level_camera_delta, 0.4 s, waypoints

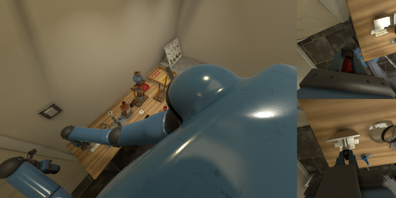R -461 798 196, 0 100 0, 58 0 82, 17. L -583 736 26, 0 100 0, 92 0 39, 33. Base. Camera 914, 0 79 61, 100 0 0

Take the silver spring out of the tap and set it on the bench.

R500471500500501500484 L500500500501500500487 B500500500
